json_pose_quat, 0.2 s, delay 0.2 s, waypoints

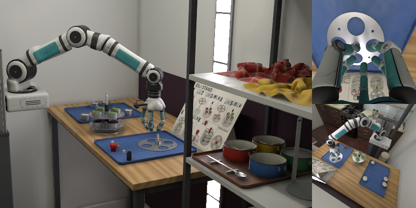R 587 -426 88, 0 0 -100, 77 64 0, 37, tips 0 -27 146, 26 -8 147, 16 21 147, -16 22 146, -26 -9 147. Base. Camera -348 -2233 707, 45 86 -24, 89 -46 2
{"arm": {"position": [0.587, -0.426, 0.088], "rotation": [0.003, -0.423, -0.906, -0.001], "gripper": 0.037, "thumb": [0.000, -0.027, 0.146], "index": [0.026, -0.008, 0.147], "middle": [0.016, 0.021, 0.147], "ring": [-0.016, 0.022, 0.146], "little": [-0.026, -0.009, 0.147]}, "base": [0.000, 0.000, 0.000]}

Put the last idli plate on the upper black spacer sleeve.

{"arm": {"position": [0.596, -0.453, 0.058], "rotation": [-0.002, -0.429, -0.903, 0.002], "thumb": [0.000, -0.026, 0.146], "index": [0.025, -0.008, 0.147], "middle": [0.016, 0.022, 0.147], "ring": [-0.016, 0.021, 0.146], "little": [-0.026, -0.008, 0.147]}, "base": [0.000, 0.001, 0.000]}
